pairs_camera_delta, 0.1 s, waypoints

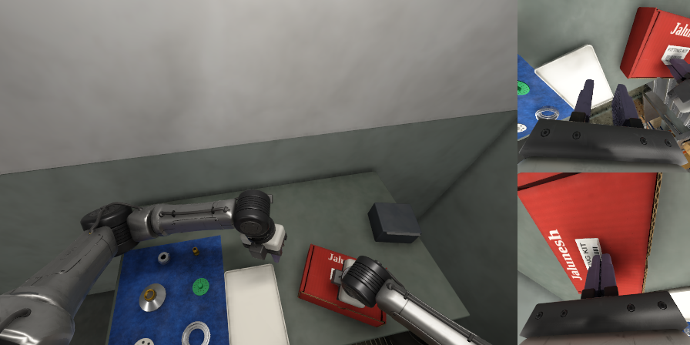R 232 297 652, 9 45 89, -32 86 -40, 0. L 30 204 629, 24 70 68, 90 9 -42, 30. Base. Camera 768, 0 -65 -76

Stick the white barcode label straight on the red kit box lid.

R: position x=+0 y=+5 z=+4 rotation rx=+0.0 ry=+0.3 rz=+0.4 grip=-1 | L: position x=+0 y=+0 z=+1 | base forward=+0 left=+0 turn_left=+0.0
